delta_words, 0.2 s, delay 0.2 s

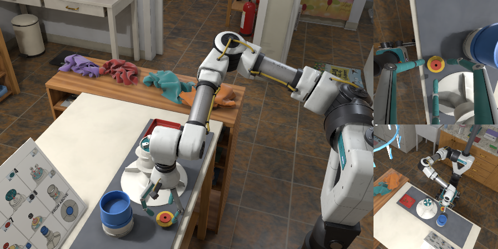R -34 914 687, 0 100 0, -65 0 76, 69, tips 0 -41 200, 36 20 199, -35 20 200. Base. Camera 979, 2 63 77, 100 -4 0

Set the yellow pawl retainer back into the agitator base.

R left 1 down 25 close 1t500500500i500500500m500500500 B500500500
